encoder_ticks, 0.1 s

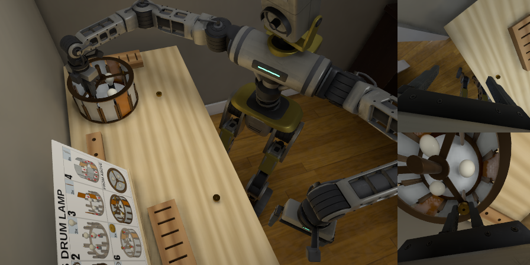R joints 74 84 -77 73 -91 88 -17, 374 -596 162, 0 0 -100, -9 100 0, 24. L joints 122 51 -124 97 -71 81 -134, 460 280 242, 0 0 -100, 13 -99 1, 110. Torso joints 459. Base. Camera 785 169 969, -50 -30 -81, -56 83 4
2895,3008,1173,2873,1015,3044,1856,24,3440,2630,642,3152,1240,2965,525,110,459,0,0,2048

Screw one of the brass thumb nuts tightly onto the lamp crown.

2883,3010,1184,2879,1011,3040,2161,0,3440,2630,642,3152,1240,2965,525,110,459,0,0,2048
